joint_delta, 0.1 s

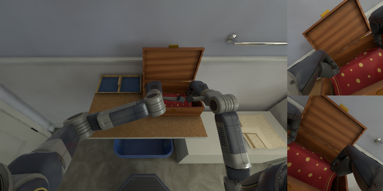R joints 67 25 -63 112 24 -63 9, 537 -244 105, 36 11 -93, 93 1 36, 0, tips 15 33 125, 17 47 124, 6 45 63, -10 43 56, -22 42 51. L joints 4 52 -74 93 -4 -83 76, 536 -76 105, 36 -10 -93, -93 0 -36, 0, tips 14 -36 126, 17 -49 125, 6 -45 63, -10 -43 56, -22 -42 51. Torso joints 600. Base. Head 0 50. Camera 110 -1 597, 64 0 -77, 0 -100 0

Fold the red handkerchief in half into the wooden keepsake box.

R474506502444491559502500t500510498i501491497m500500501r500500500l501499501 L502498494449484557510500t502484495i502510496m500500500r500500500l501501501 B500500500
